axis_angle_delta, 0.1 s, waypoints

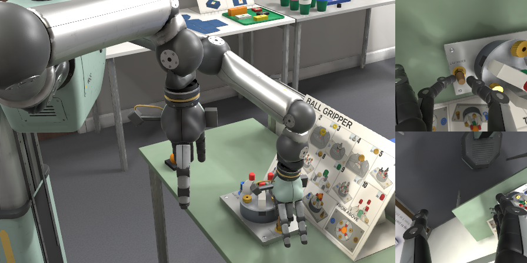R 361 -303 396, 0 0 -100, 0 100 0, 126, tips 0 -75 145, 23 74 147, 0 74 147, -23 74 147. L 570 17 59, -7 12 -99, -26 96 14, 19, tips 0 20 145, 23 -102 129, 0 -17 147, -23 -99 132. Base. Camera 440 -1092 897, -6 88 -46, 100 5 -4

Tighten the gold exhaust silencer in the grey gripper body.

right position: 0.0 0.1 0.0; rotation: -0.67 -0.74 -0.02 0.1; index: 0.0 0.0 0.0
left position: -0.1 0.0 -0.1; rotation: 0.07 -0.13 0.99 39.8; gripper: 1.9; thumb: 0.0 0.0 0.0; index: 0.0 0.0 0.0; middle: 0.0 0.0 0.0; ring: 0.0 -0.5 -0.4
base: 0.0 0.0 0.0
